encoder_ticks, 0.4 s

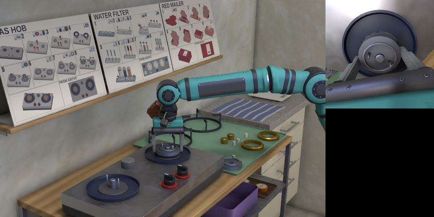R joints -32 25 72 0 82 88, 777 446 111, 0 0 -100, 83 56 0, 93. Camera -75 1906 831, 49 -81 -31, -86 -51 0
1685,2328,2871,2048,2986,3047,93

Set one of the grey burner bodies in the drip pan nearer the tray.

1685,2328,2882,2048,2976,3046,83
